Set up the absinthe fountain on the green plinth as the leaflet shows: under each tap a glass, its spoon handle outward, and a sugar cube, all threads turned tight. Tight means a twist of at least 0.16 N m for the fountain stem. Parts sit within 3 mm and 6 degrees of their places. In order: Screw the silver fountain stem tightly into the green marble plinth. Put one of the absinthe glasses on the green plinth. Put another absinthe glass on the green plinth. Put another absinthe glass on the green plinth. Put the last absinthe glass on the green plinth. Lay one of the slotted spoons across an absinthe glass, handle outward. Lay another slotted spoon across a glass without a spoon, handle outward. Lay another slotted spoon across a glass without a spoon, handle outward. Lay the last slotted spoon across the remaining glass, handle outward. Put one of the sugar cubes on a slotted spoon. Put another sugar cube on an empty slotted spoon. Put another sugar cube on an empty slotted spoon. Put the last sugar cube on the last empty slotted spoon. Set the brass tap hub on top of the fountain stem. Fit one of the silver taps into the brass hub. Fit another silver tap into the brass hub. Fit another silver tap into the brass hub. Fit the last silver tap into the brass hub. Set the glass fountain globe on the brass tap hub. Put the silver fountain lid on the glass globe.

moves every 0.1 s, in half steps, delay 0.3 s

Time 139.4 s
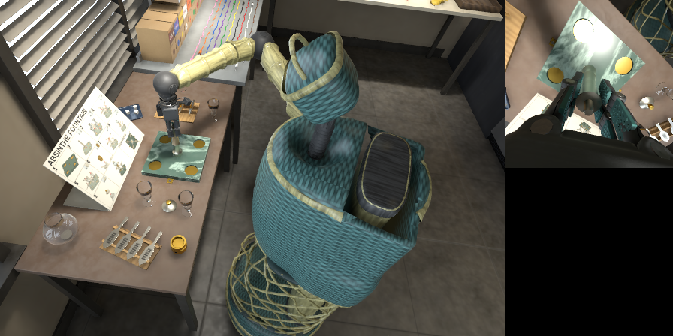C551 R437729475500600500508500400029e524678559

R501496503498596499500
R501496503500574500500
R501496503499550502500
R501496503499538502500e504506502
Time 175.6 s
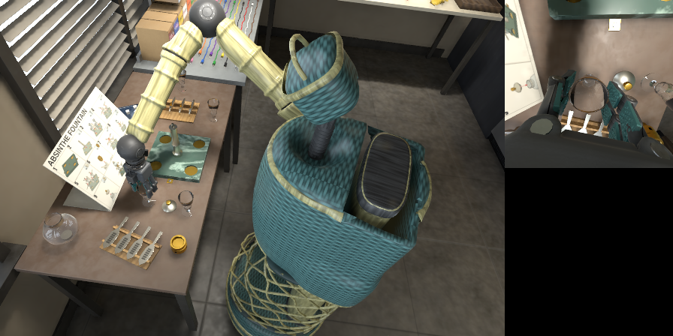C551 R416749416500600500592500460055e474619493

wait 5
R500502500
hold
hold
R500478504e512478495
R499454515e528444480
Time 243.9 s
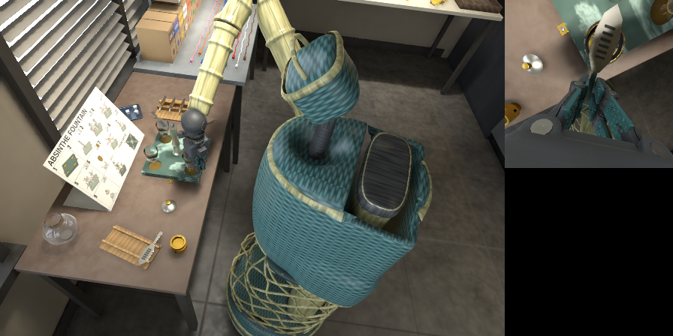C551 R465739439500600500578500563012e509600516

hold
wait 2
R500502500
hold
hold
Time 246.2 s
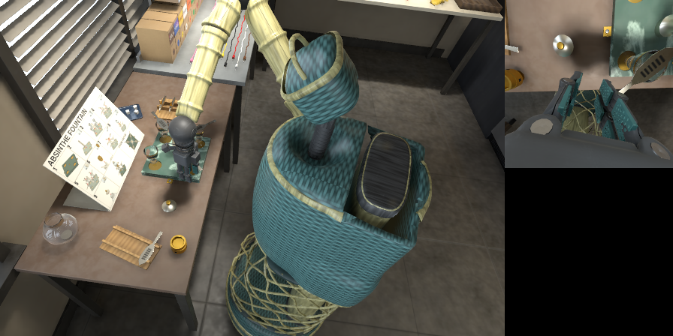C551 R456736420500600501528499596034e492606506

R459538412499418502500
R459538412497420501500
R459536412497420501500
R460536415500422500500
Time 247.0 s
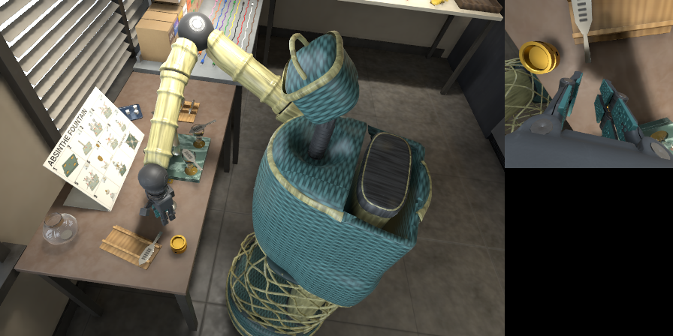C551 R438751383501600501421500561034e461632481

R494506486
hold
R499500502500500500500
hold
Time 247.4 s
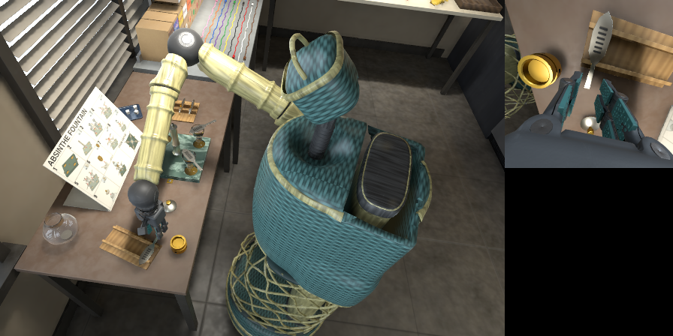C551 R434755375500600501407500538034e457636476

R500500500
hold
hold
R500514500
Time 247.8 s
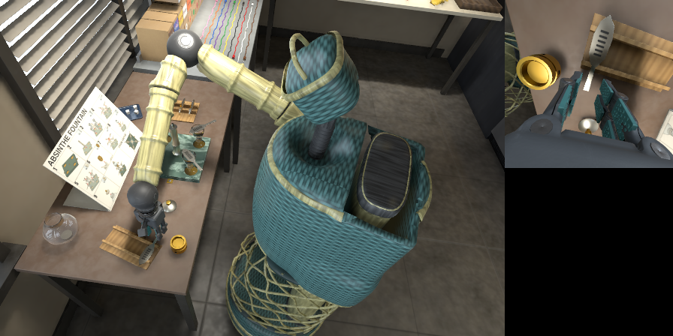C551 R434755375500600501407500538034e457637476

R501530498
R499540497
R499538497
R501528498
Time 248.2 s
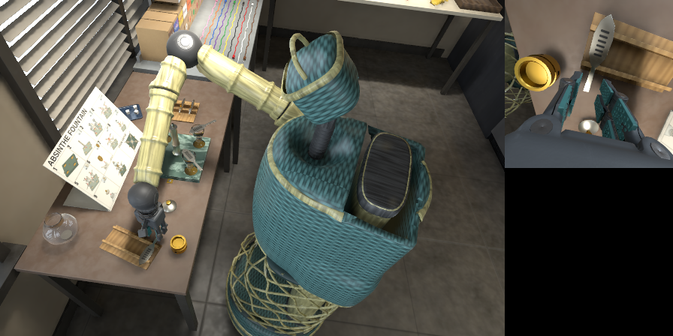C551 R434758375500600501407500538034e456638475

R502518501
R502508501
R500502500
hold
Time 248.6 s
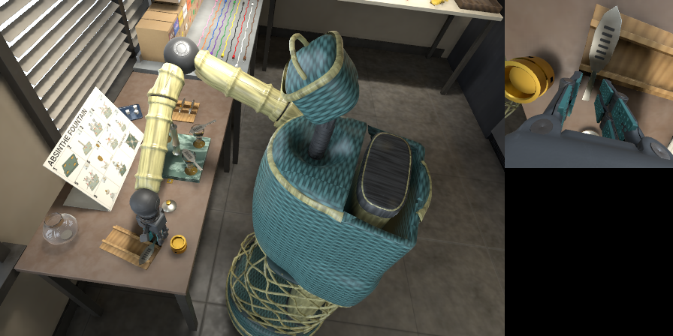C551 R434764374500600501407500538034e454642474

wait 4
R500500500500502500474
hold
hold
hold
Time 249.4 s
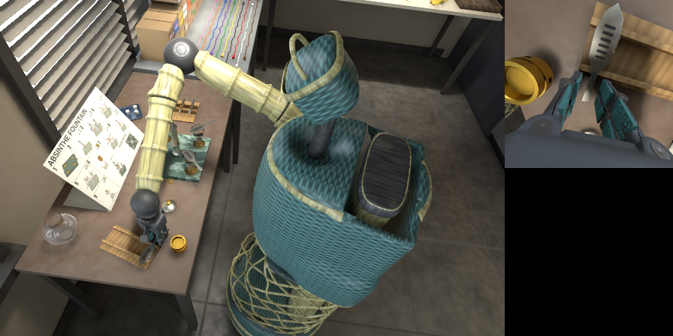C551 R434765375500600501408500538028e454642474

hold
hold
R499474502500504500500
R495448509500512500500
R487438529500540500500
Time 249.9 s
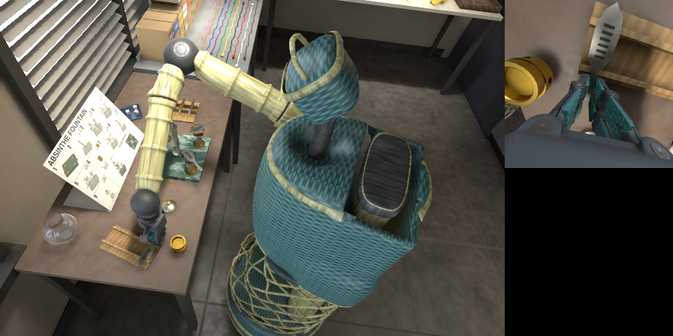C551 R434765375500600501408500539012e454642474

R478446547498570499500
R470458559497586501500
R471470562500590500500
R471474562500592500500
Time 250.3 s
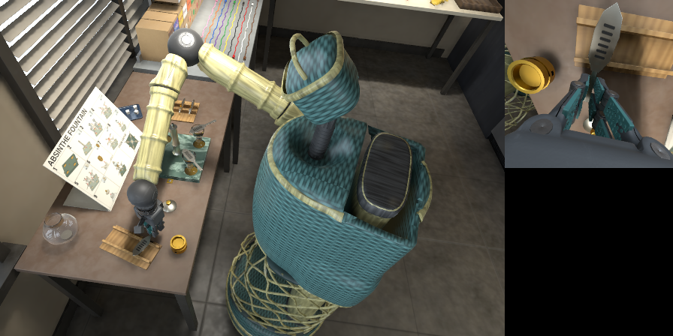C551 R431753380500600500423500564012e459633480

R469474561500592500500
R471474562500590500500
R470474563500590500500
R471474562500590500500
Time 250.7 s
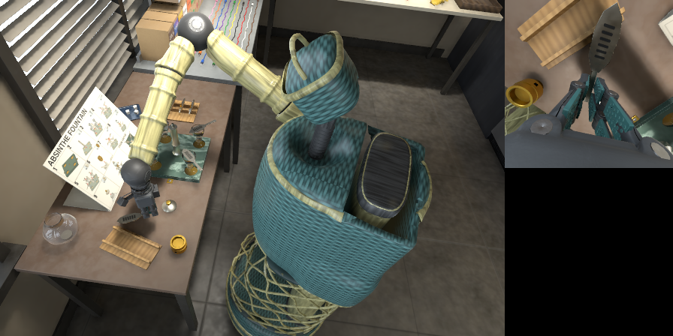C551 R425747394500600500481500598012e467625487

R471474562500590500500
R471474562500590500500
R469474561500590500500
R469474561500592500500
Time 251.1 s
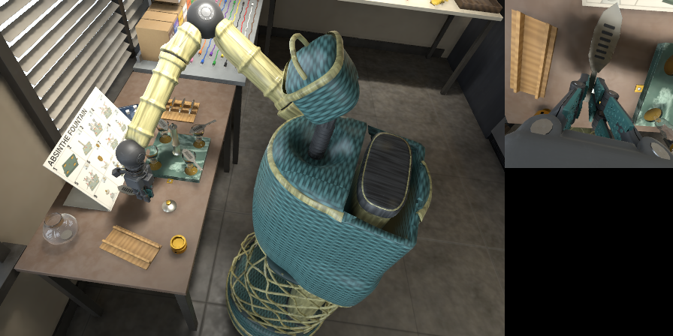C551 R419742408500600499548501588012e474616491

R471474562501592498500
R471474562501590498500
R471474562500590500500
R469474561500590500500e524458479
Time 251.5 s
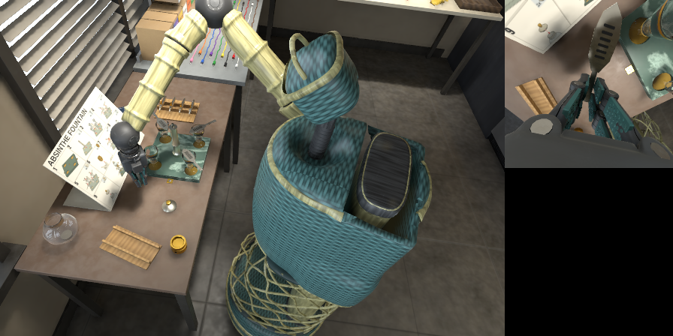C551 R412736421500600499593500537012e481608492

R471474562500590500500e522462475
R472476560502590501500e519468476
R473482558502586501500e513474475
R476506548500572500500e498488477
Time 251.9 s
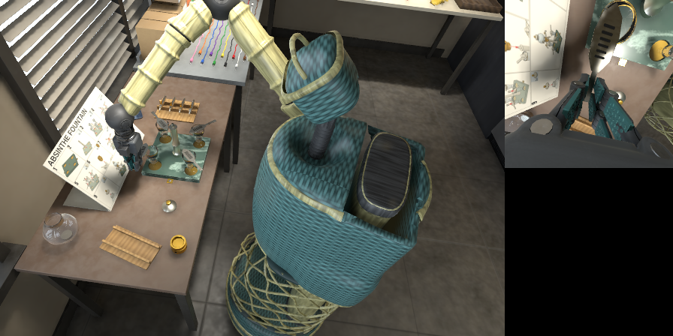C551 R406731435500600499595499470012e486600489

R482532536500552500500e484504478
R490542520500528500500
R496532507500510500500
R500516500
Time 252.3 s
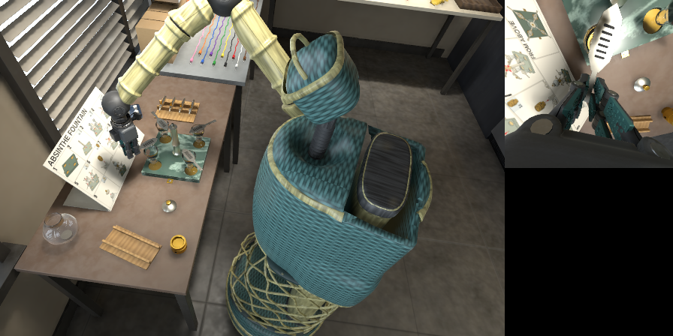C551 R401732446500600499566499425012e486598484

hold
hold
hold
hold
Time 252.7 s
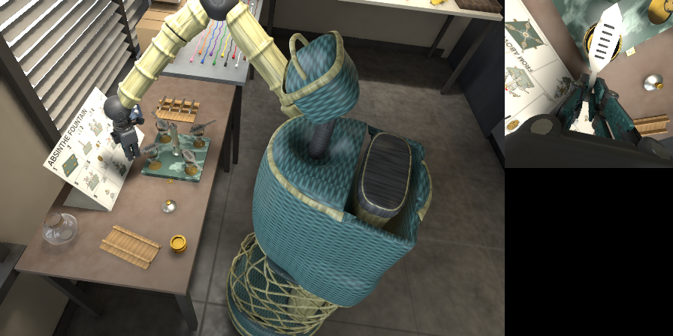C551 R400736446500600499562499422012e484599483

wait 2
R500502500
R500504500502502501500
R500506500
R500508500
R500508500
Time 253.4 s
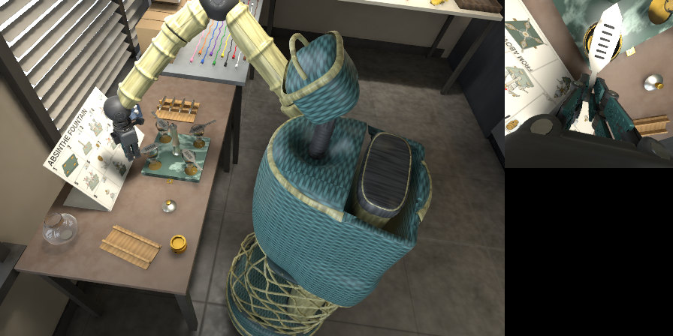C551 R400737447500600499562500422012e484599483

R500508500
R500508500
R500508500
R500506500
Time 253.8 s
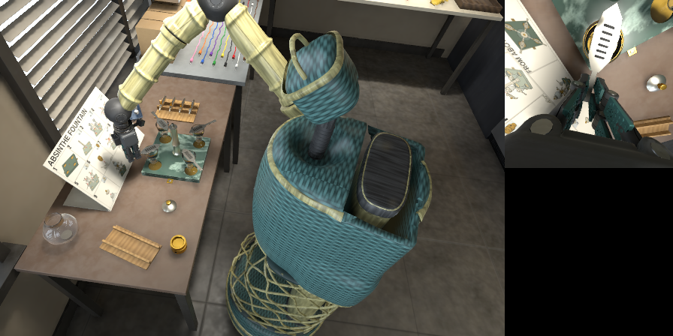C551 R400739446499600500562500421012e483600482

hold
hold
hold
R500500500500502500522
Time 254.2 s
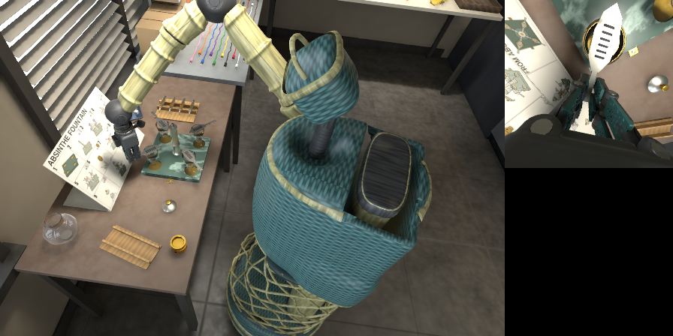C551 R400740446499600500562500422012e482601482

hold
hold
hold
hold
hold
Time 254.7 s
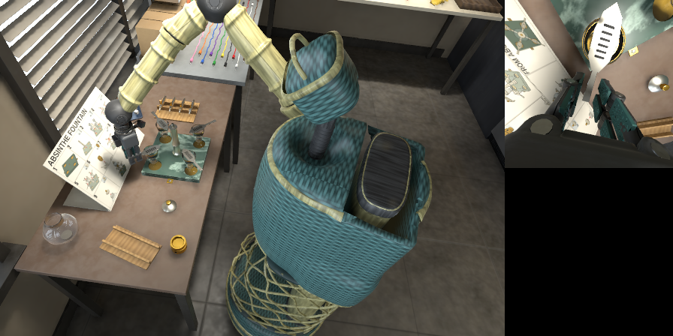C551 R400740447499600500561500421034e482601482

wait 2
R499474502500498500491
R496450512500492500500
R489438539500478500500
R481444569501464498500
R472464591501452498500
